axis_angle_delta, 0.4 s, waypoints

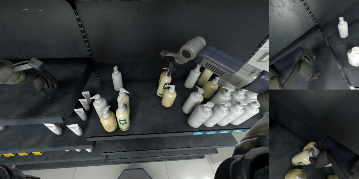R 606 -235 214, 2 1 -100, 100 -3 2, 23, tips 15 29 124, 22 64 125, 4 68 126, -12 59 122, -28 60 109. L 429 339 275, 0 -1 -100, -98 -17 0, 48, tips 15 -15 124, 21 -78 125, 4 -78 125, -13 -78 121, -27 -81 109. Base. Camera 116 -4 590, 69 -4 -72, -5 -100 0

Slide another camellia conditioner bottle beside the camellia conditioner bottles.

right position: -2.5 5.2 0.2; rotation: 0.63 -0.09 -0.78 0.7; gripper: 0.8; thumb: 0.3 3.3 -1.4; index: -0.2 -2.0 -0.7; middle: 0.1 -1.7 -0.7; ring: 0.0 0.0 0.0; little: 0.0 0.1 0.0
left position: 0.0 0.1 0.0; rotation: -0.92 -0.37 -0.13 0.1; thumb: 0.0 0.0 0.0; index: 0.0 0.0 0.0; middle: 0.0 0.0 0.0; ring: 0.0 0.0 0.0; little: 0.0 0.0 0.0
base: 0.0 0.0 0.0
